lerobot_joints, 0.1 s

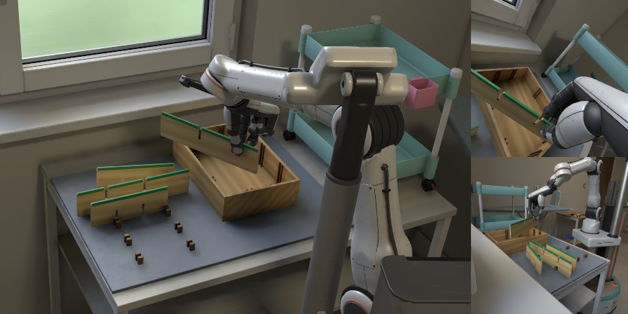R joints -33 13 96 -63 74 66, 621 212 923, 3 -3 -100, 80 -60 4, 0, tips 22 57 177, 34 78 178, 9 77 178, -14 61 80, -31 60 72. Torso joints 345. Base. Camera -988 450 1945, 83 -12 -54, -8 -99 9
{"j1.pos": -33.0, "j2.pos": 12.5, "j3.pos": 96.0, "j4.pos": -62.8, "j5.pos": 74.5, "j6.pos": 65.7, "grip.pos": 0, "thumb_x.pos": 21.7, "thumb_y.pos": 56.6, "thumb_z.pos": 176.7, "index_x.pos": 34.0, "index_y.pos": 77.6, "index_z.pos": 177.7, "middle_x.pos": 8.6, "middle_y.pos": 77.1, "middle_z.pos": 177.9, "ring_x.pos": -14.2, "ring_y.pos": 61.1, "ring_z.pos": 79.6, "little_x.pos": -31.3, "little_y.pos": 59.9, "little_z.pos": 72.1, "t1.pos": 345.4, "forward.pos": 0.0, "left.pos": 0.0, "turn_left.pos": 0.0}

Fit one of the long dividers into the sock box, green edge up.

{"j1.pos": -32.3, "j2.pos": 15.8, "j3.pos": 92.1, "j4.pos": -66.0, "j5.pos": 82.7, "j6.pos": 68.9, "grip.pos": 0, "thumb_x.pos": 23.6, "thumb_y.pos": 76.5, "thumb_z.pos": 169.7, "index_x.pos": 31.9, "index_y.pos": 68.8, "index_z.pos": 173.8, "middle_x.pos": 8.1, "middle_y.pos": 67.1, "middle_z.pos": 172.9, "ring_x.pos": -14.4, "ring_y.pos": 61.5, "ring_z.pos": 79.4, "little_x.pos": -30.8, "little_y.pos": 59.8, "little_z.pos": 72.0, "t1.pos": 345.5, "forward.pos": 0.0, "left.pos": 0.0, "turn_left.pos": 0.0}
